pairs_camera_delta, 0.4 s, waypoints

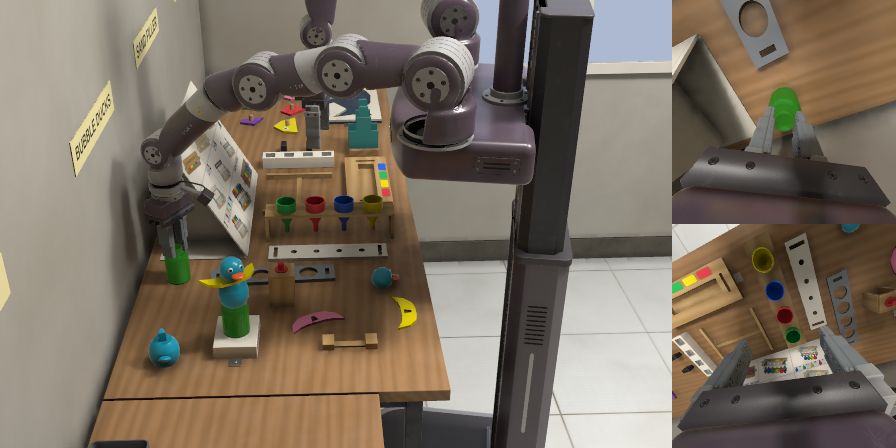R -38 -195 1829, 2 88 48, -16 48 -86, 94. L -333 49 1757, 2 88 48, -51 42 -75, 27. Base. Camera 963, -1 -88 -48

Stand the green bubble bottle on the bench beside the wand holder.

R: position x=+0 y=+0 z=+0 | L: position x=+11 y=-55 z=-34 rotation rx=+0.1 ry=+0.4 rz=+0.4 grip=-5 | base forward=+0 left=+0 turn_left=+0.0
